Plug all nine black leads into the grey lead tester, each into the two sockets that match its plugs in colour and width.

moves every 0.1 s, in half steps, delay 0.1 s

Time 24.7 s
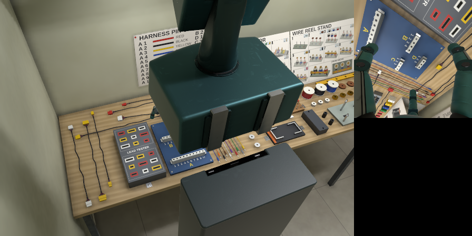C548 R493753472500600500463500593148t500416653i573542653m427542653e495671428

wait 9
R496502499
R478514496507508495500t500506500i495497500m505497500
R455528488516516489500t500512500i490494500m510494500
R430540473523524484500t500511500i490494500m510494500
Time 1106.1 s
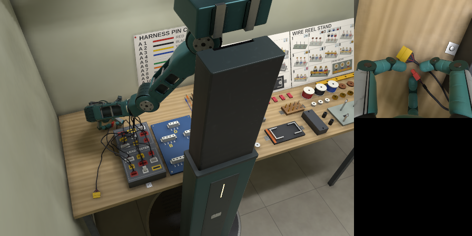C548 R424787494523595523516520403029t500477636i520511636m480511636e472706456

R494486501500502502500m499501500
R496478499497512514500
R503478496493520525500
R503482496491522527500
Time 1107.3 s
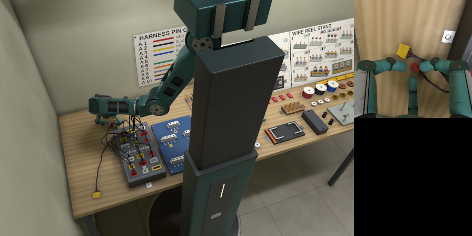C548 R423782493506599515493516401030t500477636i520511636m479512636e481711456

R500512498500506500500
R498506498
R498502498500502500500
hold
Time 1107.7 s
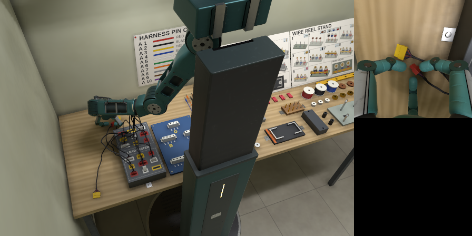C548 R422784493507599515490516402030t500477636i520511636m479512636e479710456

hold
hold
Rt500505500i496498500m504498500
hold
Rt500504500i496498500m504498500
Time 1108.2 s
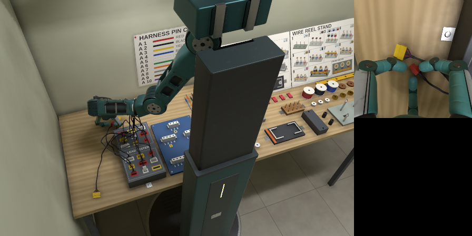C548 R422785493507599515489516402026t500479636i518510636m481511636e478710456

Rt500503500i496498500m504498500
Rt500503500i496498500m504498500
Rt500503500i496498500m504498500
Rt500504500i496497500m504498500
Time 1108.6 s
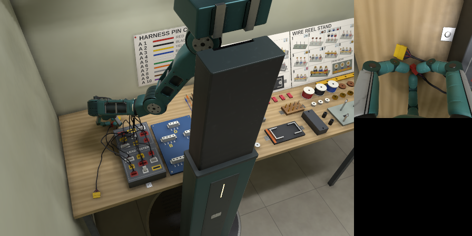C548 R422785493507599515489516402016t500484636i514508636m486508636e479710456

Rt500504500i496497500m504498500
Rt500504500i498499500m504497500
Rt500504500i500500499m500500499
Rt500504500i500500499m500500499
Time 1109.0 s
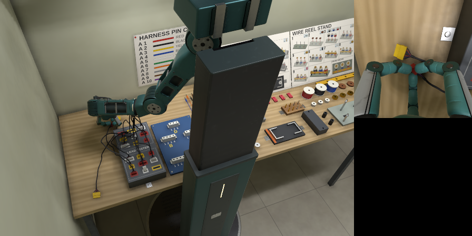C548 R422784492507599515489516402009t500489636i512507638m488507638e479710456

Rt500504500
Rt500504500
Rt500499500i499499499m501499499
Rt500502498i494496496m506497496
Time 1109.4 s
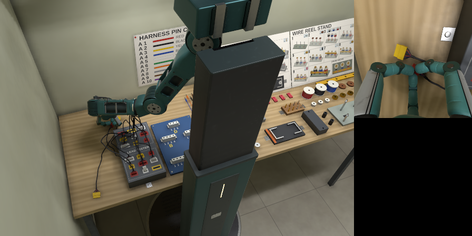C548 R422784493507599515489516402006t500494636i512507637m488507637e479710456

Rt500506495i488493492m511493492
Rt500508494i486492490m513492490
Rt500506496i485491489m515492489
hold
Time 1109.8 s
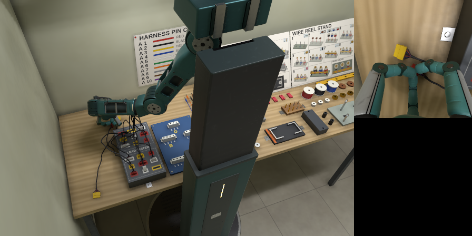C548 R423785492507599515489516402003t500498632i512507637m488507637e479710456

hold
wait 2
R500502502t500499500i490494492m510494493
Rt500496503i495497497m505497497
Rt500495503i496498498m504498498
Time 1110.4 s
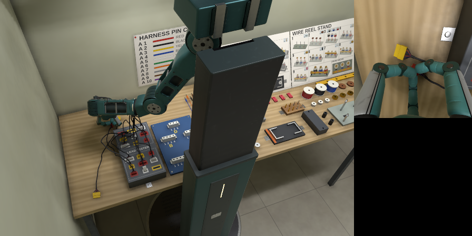C548 R422784493507599515489516402003t500498632i512507637m488507637e478710456

hold
Rt500502499i492495494m508495494
R498502500t500506495i487492489m513493490
R492498497501498506500t500507495i485491488m515492489
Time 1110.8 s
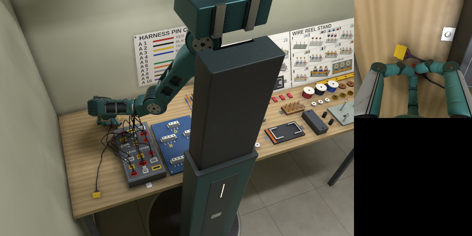C548 R422784493507599515489516402005t500496634i512507637m488507637e478710456

R483490493502496513500
R476470489499490516500t500500501i490494492m510494493
R471452491490486519500t500496503i495497497m505497497
R484444499481484515500t500495503i496498498m504498498
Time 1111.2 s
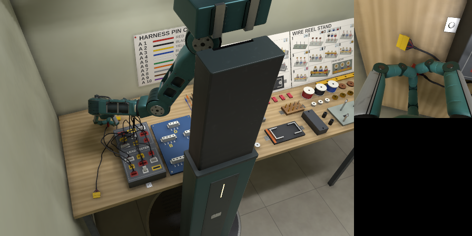C548 R418780491497599514493514401003t500498633i512507637m488507637e482711455

R502440511475480512500
R520448522472478511500t500502499i492495494m508495494
R537462531470478509500t500506495i487492489m513493490
R549486533468480506500t500507494i485491487m514492488
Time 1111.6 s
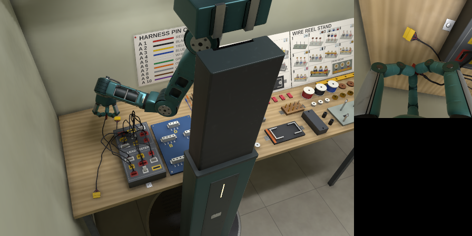C548 R419768493487599494507495400004t500496634i512507637m488507637e490714458

R553508532469482504500t500505496i485491488
R546532525473486503500t500501500i489494492m510494492
R536552515475488504500t500496503i495497497m505497497
R530562505477490506500t500495503i496498497m503498498
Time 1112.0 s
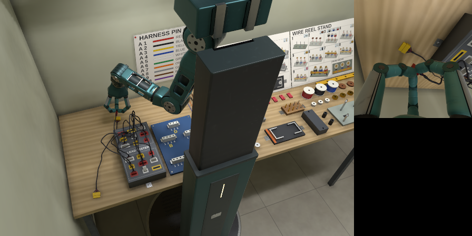C548 R429772498485594471520474406003t500498633i512507637m488507637e497716463

R522560502480494509500
R514546499486498508500t500501499i491495494m508495494
R507528495493502507500t500506495i487492489m513493490
R503514496t500507494i485491487m514492488
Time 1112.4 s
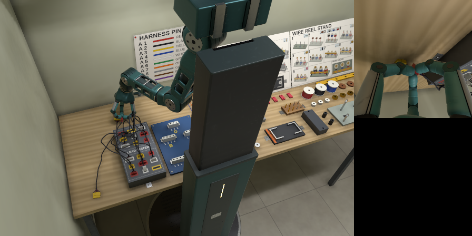C548 R433783498482589458526463411005t500495634i512507637m488507637e499716465

R500504498t500505497i485491488
Rt500500501i489494492m510494492
Rt500496503i494497496m505497497
Rt500495503i496498497m503498498
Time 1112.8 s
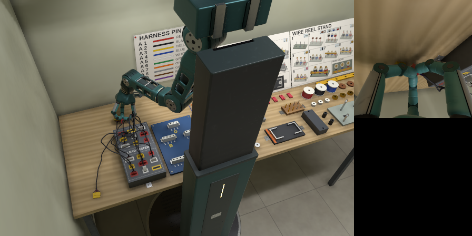C548 R433784498480588457525463411003t500498633i512507637m488507637e499716465

R500502500t500491503i500500498m500500498
R500504500t500485503i506503499m494504499
R500504500t500482503i510506500m490506500
Rt500486501
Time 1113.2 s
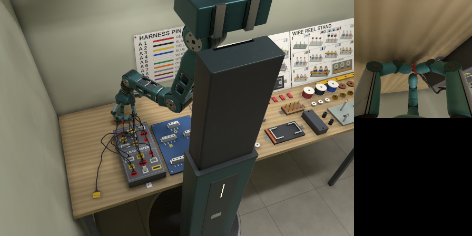C548 R433785498480588457525463411016t500484637i515508636m485508636e499716465

Ri506503500
Rt500498499
Rm499501500
hold
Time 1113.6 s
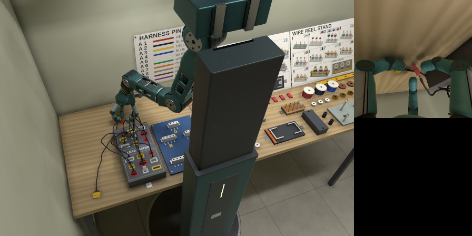C548 R433785498480588458525463411034t500474637i522513636m478513637e499716465

hold
hold
R501486504
R503474507502498498500
